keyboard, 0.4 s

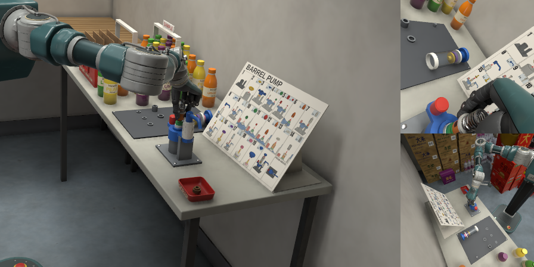R 6 623 1551, 0 100 0, 52 0 85, 16, tips 15 28 124, 24 59 126, 7 60 125, -11 43 56, -22 42 51. Base. Camera 763, 4 40 91, 99 -11 0

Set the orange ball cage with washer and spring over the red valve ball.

> f9 x15
